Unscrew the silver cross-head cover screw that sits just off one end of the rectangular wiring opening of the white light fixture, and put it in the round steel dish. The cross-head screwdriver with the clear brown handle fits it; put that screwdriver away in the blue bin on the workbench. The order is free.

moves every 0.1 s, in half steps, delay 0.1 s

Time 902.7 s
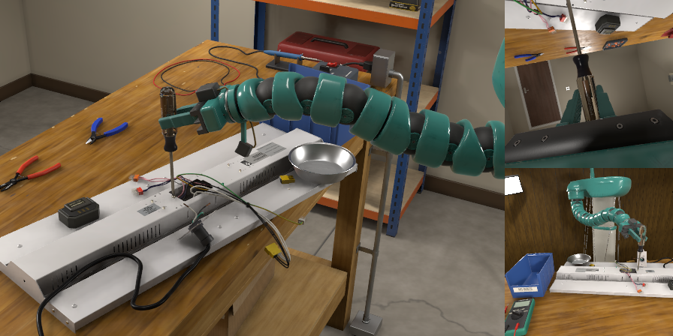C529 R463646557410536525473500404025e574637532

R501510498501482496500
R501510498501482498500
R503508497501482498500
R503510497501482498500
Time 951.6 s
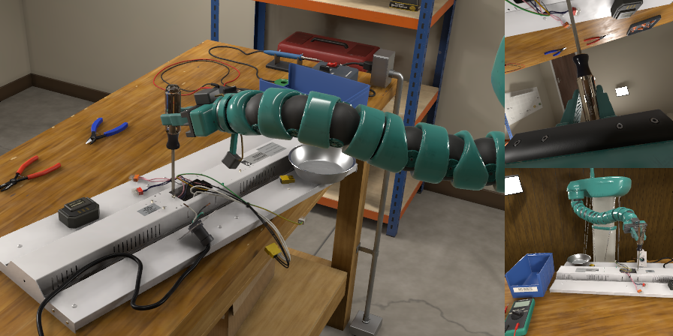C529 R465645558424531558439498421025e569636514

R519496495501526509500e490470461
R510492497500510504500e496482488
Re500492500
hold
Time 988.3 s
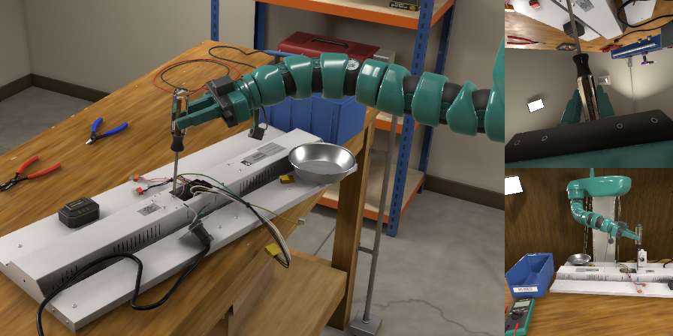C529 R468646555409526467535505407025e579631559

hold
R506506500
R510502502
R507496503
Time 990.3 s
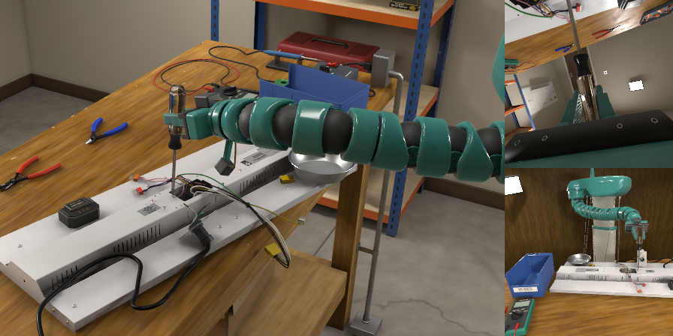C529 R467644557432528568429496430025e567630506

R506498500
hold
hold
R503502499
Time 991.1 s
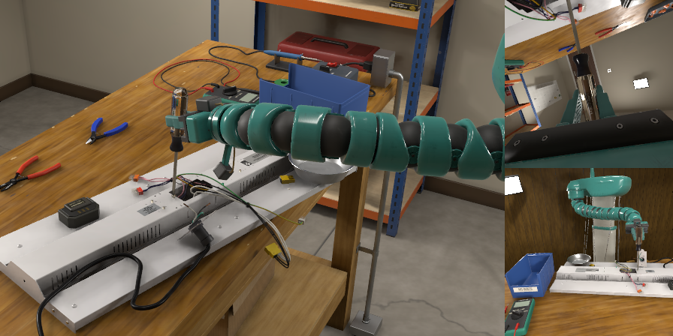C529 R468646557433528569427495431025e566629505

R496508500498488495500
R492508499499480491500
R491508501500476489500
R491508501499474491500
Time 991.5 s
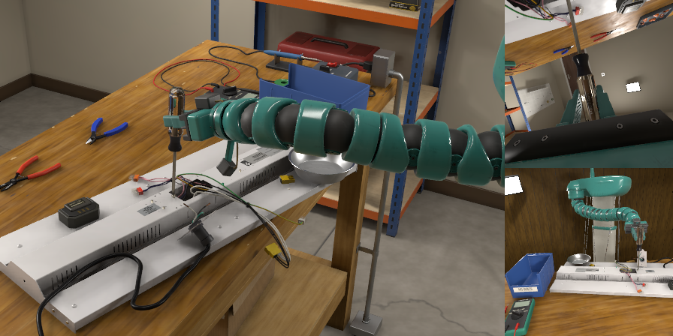C529 R466646557427530562435497424025e567631507

R492508503499472491500
R492508503501472492500
R492508503502474494500
R495508502502476494500
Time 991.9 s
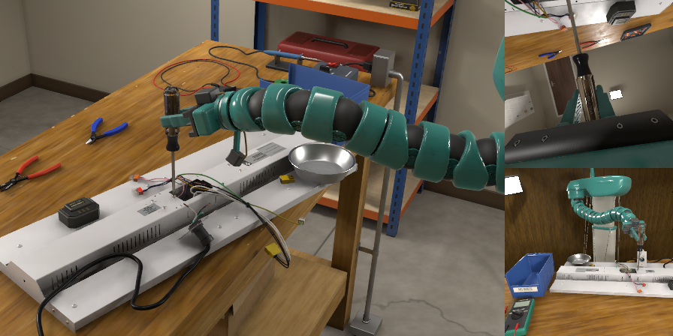C529 R464646557418534546450499413025e570636516

R497508501500476496500
R497508501500478496500
R499508502501480496500
R500508500501480496500
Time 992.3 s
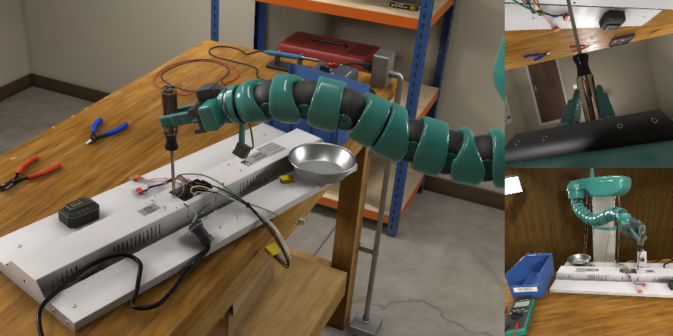C529 R463646557413536533465500406025e572637525

R500508500501480498500
R500508500501482498500
R501508498501482498500
R503508499501482498500
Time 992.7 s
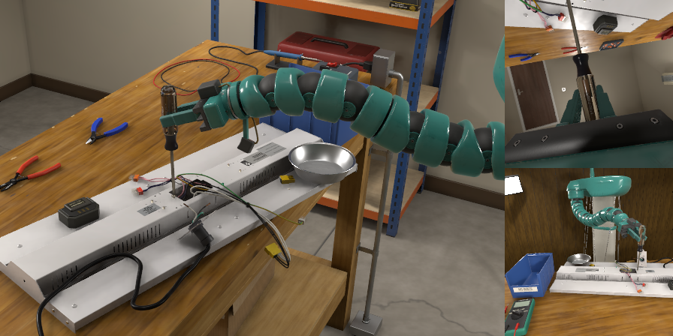C529 R463646557409536521477499403025e574637532

R503508499503482499500
R503508499503482499500
R503508497503482499500
R503508497503482499500
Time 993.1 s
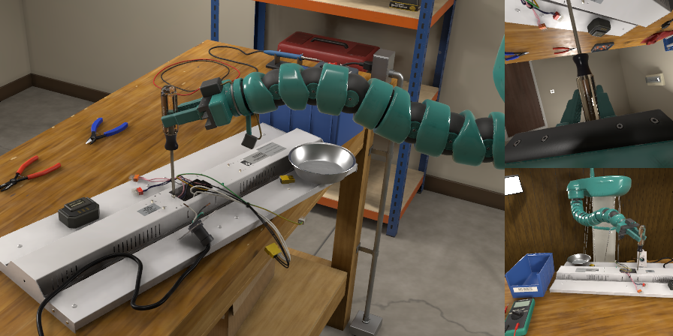C529 R463646557407535509490499401025e576636540

R503508497501482498500
R506508496503482497500
R508508497503482499500
R508508497503480499500
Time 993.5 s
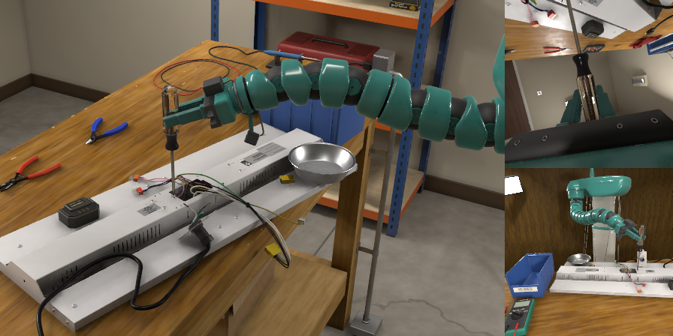C529 R464646557406534498502500400025e578633547

R508508497503480499500
R509510495504478500500
R509510493504476501500
R512510492503476503500
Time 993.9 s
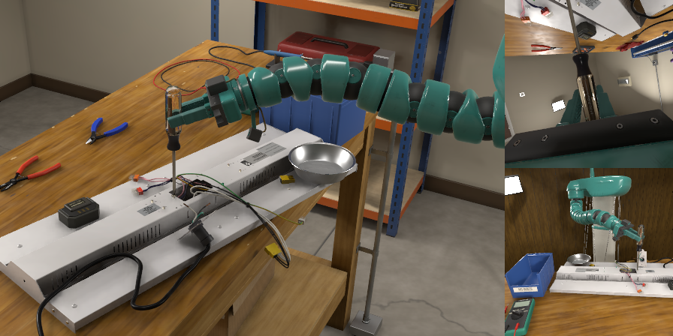C529 R465646556406531484517501401025e579632553

R514510493505474504500
R512510492506476502500
R509510495504482501500
R507508494504490500500
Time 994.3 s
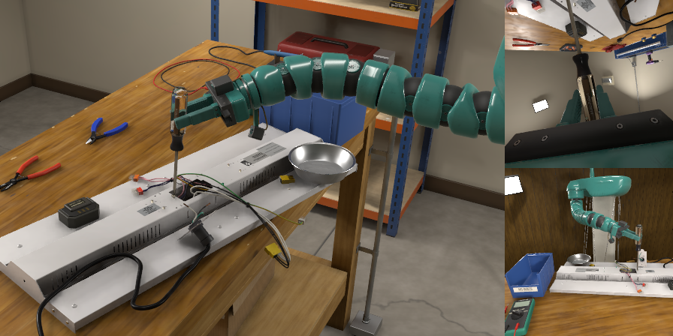C529 R467646555409527469533504406025e579631558

hold
hold
hold
R504506500
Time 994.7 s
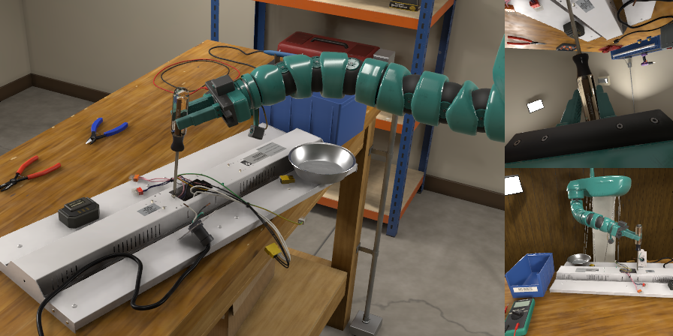C529 R468646555409526467535505407025e579630559

R508502501
R508496501
R504488501501502496500
R489486500499516493500
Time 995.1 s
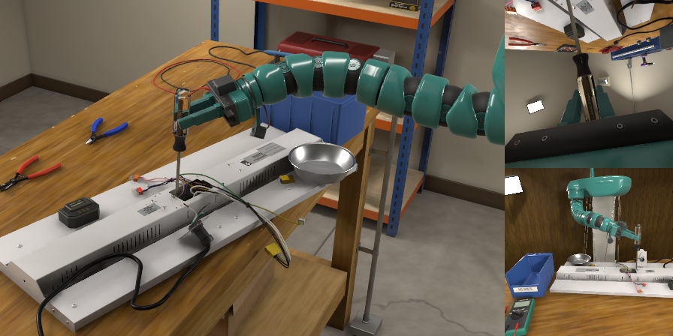C529 R469646555410528467535505407025e580632559

R480494501496532490500
R479496498496542490500
R484496502497546492500
R486496503499550493500
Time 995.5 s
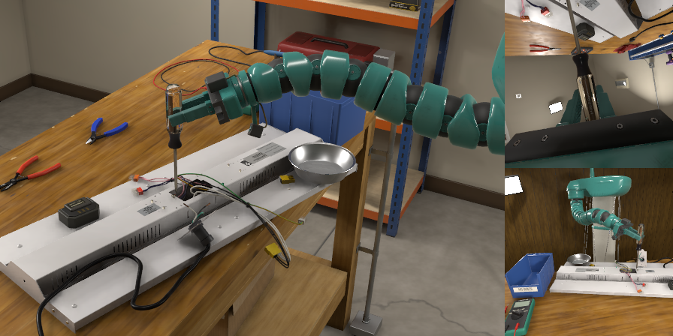C529 R465644556407534487514501401025e578633552

R492500503498554495500
R497498503501558498500e478510405
R503498503502562501500
R510496502502560505500e475496397
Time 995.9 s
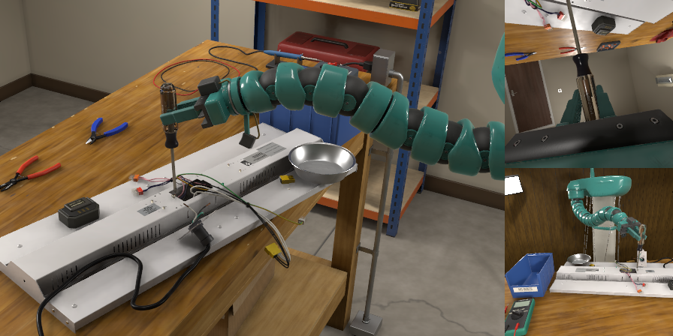C529 R463645558410537523475500403025e574636534

R516494498501560507500e480488401
R521496496503558510500e476474404
R524496495502552512500e477462413
R524494495501544513500e481452436
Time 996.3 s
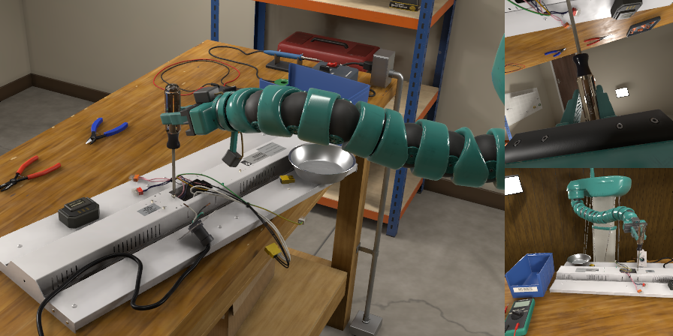C529 R465644557425532558439498421025e569634514

R517498494501526509500e489466463
hold
R505496498
hold
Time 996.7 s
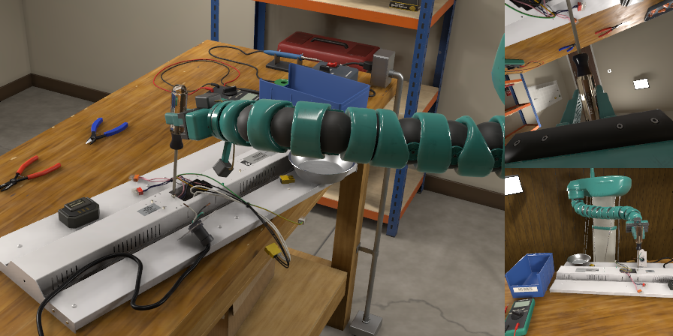C529 R468644557433528569427496432025e566627505

hold
R503500499501500503500
R503504499
R503510499
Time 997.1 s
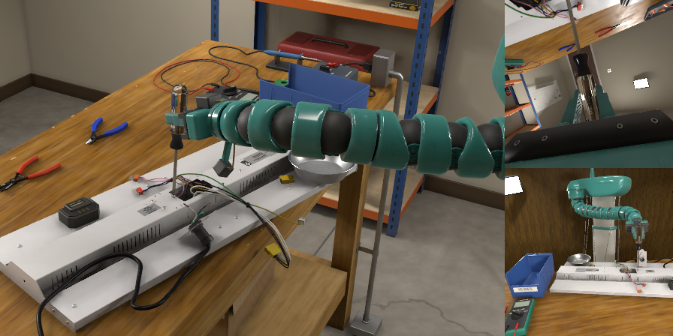C529 R468645557433528569427495432025e566628505

R503512499
R500510500501494498500
R496508500500488496500
R490508503499482491500
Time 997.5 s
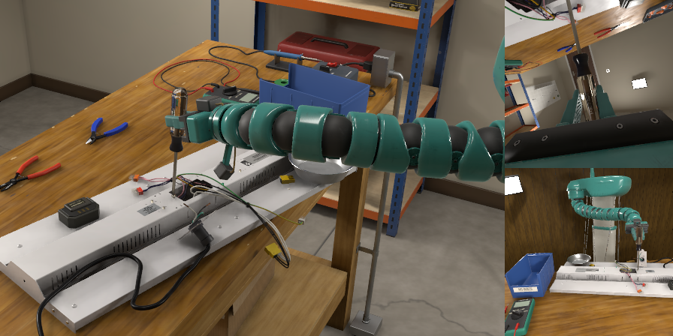C529 R468646557431528567429495429025e567630506

R490508503499476491500
R490508503501474492500
R492508503501472492500e512522539
R492508503500472494500e511518543
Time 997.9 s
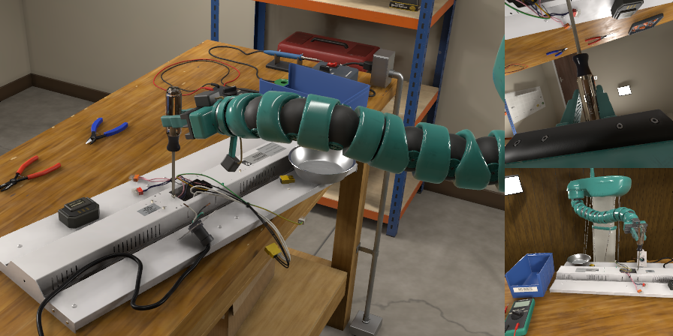C529 R465646557423532555442499419025e569635512

R495508502500474494500e511516548
R495508502502476494500
R497508503502476494500
R497508501501478496500
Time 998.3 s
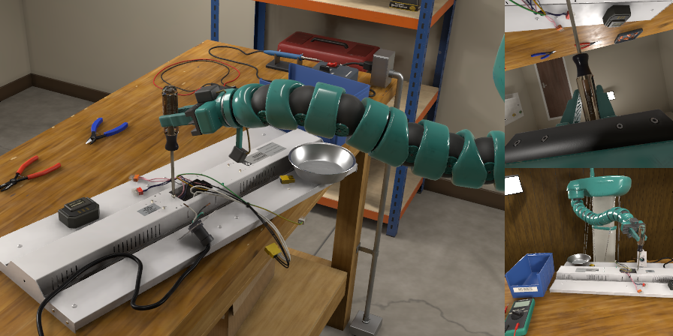C529 R464646557415535540458500409025e571637521

R500508500501480496500
R500508500501480496500
R500508500501480498500
R500508500501482498500
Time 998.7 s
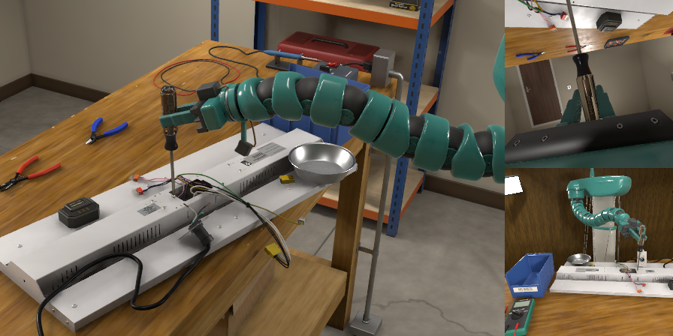C529 R463646557410536527471500404025e573638529

R501508498501482498500
R501508498501482498500
R503508497501482498500
R503508497503482499500
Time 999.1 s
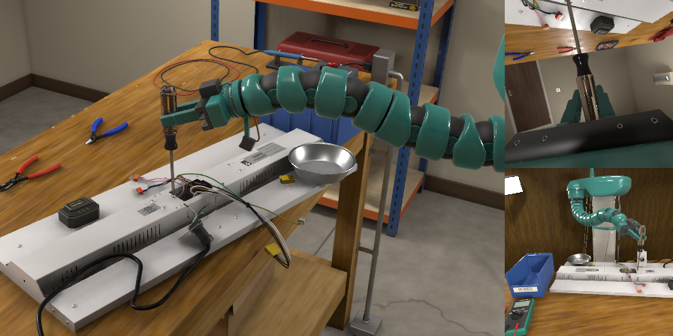C529 R463646557408535515483499401025e575636537

R503508497503482499500
R503508497501482498500
R505508498501482498500
R507510494503480499500
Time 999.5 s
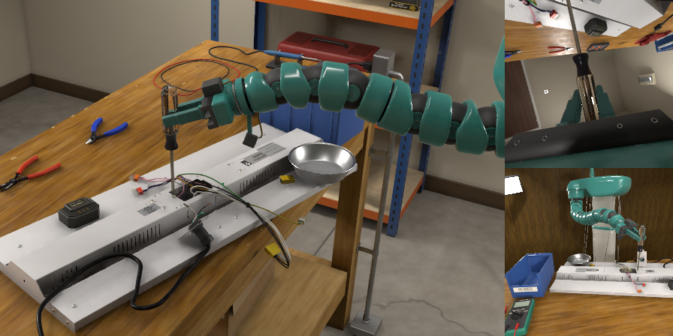C529 R463646557406534504496499400025e578634544

R508508497503480499500
R508510497503482499500
R509510495503480499500
R509510493504478500500
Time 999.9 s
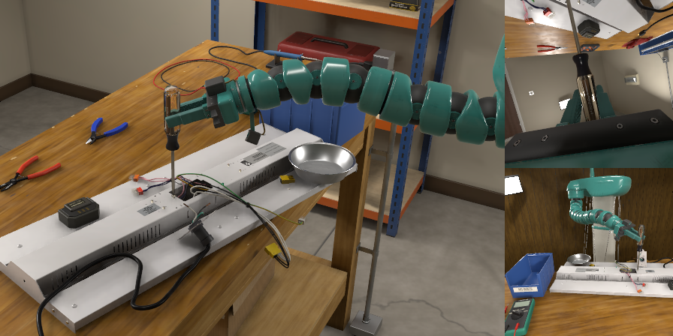C529 R464645556405531491509500400025e579632551

R509510493504478500500
R511510494506476502500
R513510494506474502500
R513510494506476502500
